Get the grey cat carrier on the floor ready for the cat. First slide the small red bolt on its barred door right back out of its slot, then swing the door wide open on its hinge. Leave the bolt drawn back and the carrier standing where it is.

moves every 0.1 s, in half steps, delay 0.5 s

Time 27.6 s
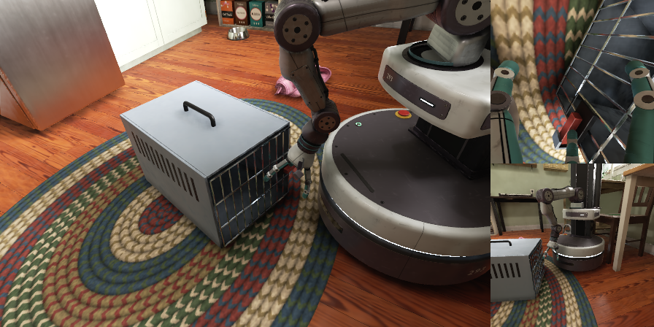C541 R521646404462593503435471571119t500431623i559534623m436537621e523540404

R495510472m518490508
R495510472494500502500m520488509
R496510469494500502500m523487509
R494512466m525486510
R493512464m527484510
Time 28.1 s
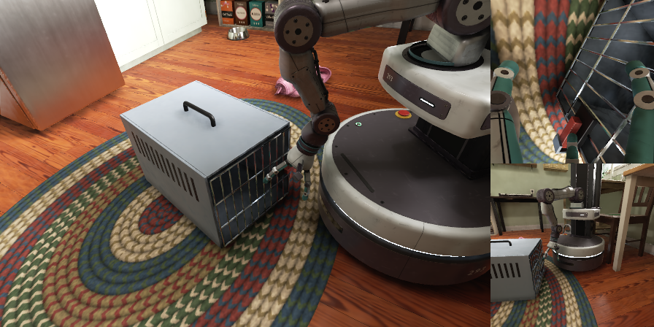C541 R521647403462593503435472571119t500431623i559534623m432539619e523541402

R494512466494500502500m530483511
Rm532481511
Rm535480511
Rm536479511
Rm538478511
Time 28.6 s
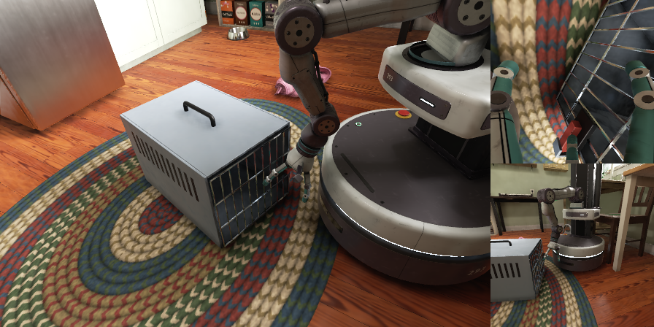C541 R520647401463593502434472570119t500431623i559534623m430540617e523541401

R494514456492500503500m539478510
R493516450m540477510
R492518445m540477509
R492520442491500504500m542476509
R493520440m542476508
